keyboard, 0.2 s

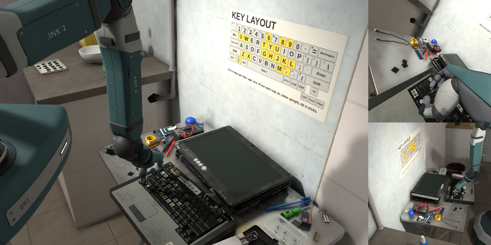R -106 648 737, -6 100 1, 55 2 84, 14, tips 17 26 107, 17 68 108, 6 44 74. Base. Camera 695, 0 51 86, 100 0 0

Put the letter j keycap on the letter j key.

> a26 f1 w30 k1 q9 l3 x1
